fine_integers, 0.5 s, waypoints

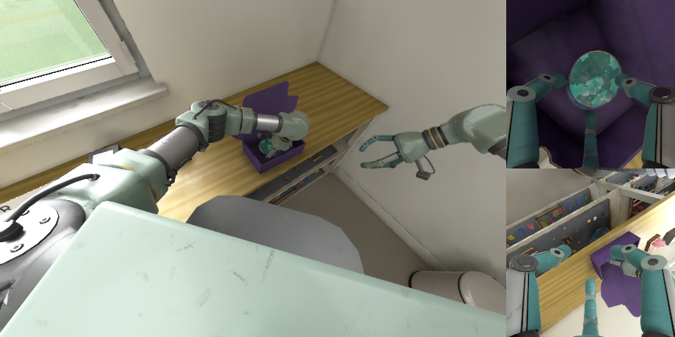R 504 -281 179, -2 58 -82, 4 82 58, 62, tips 0 -39 147, 34 20 146, -34 19 146. L 584 53 42, 28 29 -91, 64 65 41, 77, tips 0 47 147, 40 -24 147, -40 -23 147. Base. Head 15 59. Camera 92 15 663, 49 13 -86, 26 -97 0
50381,-28069,17913,-478,-29647,-9393,6222,0,-3945,14691,3360,1958,14644,-3378,1950,14647,58355,5305,4210,11077,27123,5746,7720,0,4667,14655,4049,-2356,14689,-4003,-2321,14686,0,0,0,2615,10317

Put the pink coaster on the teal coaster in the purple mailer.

50375,-28090,17910,-476,-29653,-9384,6228,0,-3954,14688,3375,1956,14637,-3392,1946,14640,58266,5169,12031,11067,27112,5747,7716,0,4678,14652,4064,-2353,14682,-3938,-2265,14683,0,13,0,2595,10319
